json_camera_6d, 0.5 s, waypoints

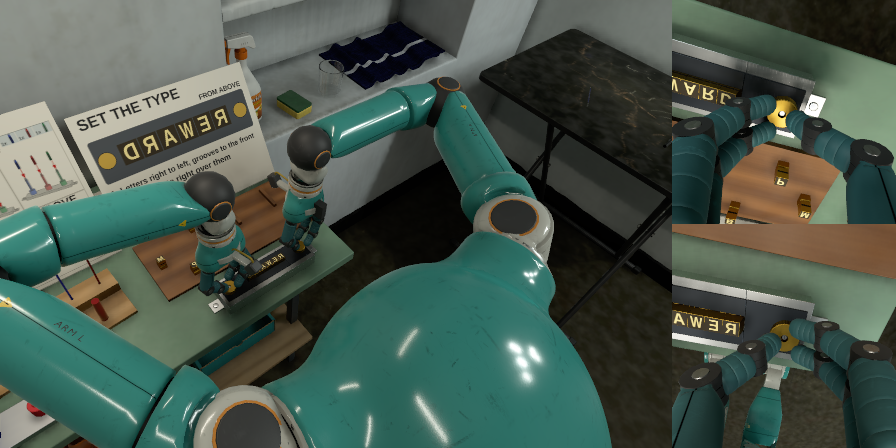R -73 33 913, -13 66 74, 58 -56 60, 6, tips 0 -11 146, 12 12 147, -12 13 147. L -196 107 837, -7 62 78, -59 60 -53, 6, tips 0 10 143, 12 -14 146, -12 -13 146. Base. Camera 1540, 10 -64 -76
{"right": {"position": [-0.073, 0.033, 0.913], "rotation": [-0.805, -0.507, 0.308, 0.579, -0.557, 0.595], "gripper": 0.006, "thumb": [0.000, -0.011, 0.146], "index": [0.012, 0.012, 0.147], "middle": [-0.012, 0.013, 0.147]}, "left": {"position": [-0.196, 0.107, 0.837], "rotation": [0.801, 0.503, -0.324, -0.594, 0.602, -0.533], "gripper": 0.006, "thumb": [0.000, 0.010, 0.143], "index": [0.012, -0.014, 0.146], "middle": [-0.012, -0.013, 0.146]}, "base": [0.000, 0.000, 0.000]}

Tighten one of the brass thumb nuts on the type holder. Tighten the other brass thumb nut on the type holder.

{"right": {"position": [-0.073, 0.032, 0.911], "rotation": [-0.965, -0.258, 0.054, 0.226, -0.703, 0.674], "gripper": 0.018, "thumb": [0.000, -0.019, 0.145], "index": [0.012, 0.017, 0.147], "middle": [-0.012, 0.018, 0.147]}, "left": {"position": [-0.195, 0.107, 0.835], "rotation": [0.967, 0.233, -0.100, -0.245, 0.750, -0.614], "gripper": 0.017, "thumb": [0.000, 0.018, 0.145], "index": [0.012, -0.017, 0.146], "middle": [-0.012, -0.017, 0.146]}, "base": [0.000, 0.000, 0.000]}
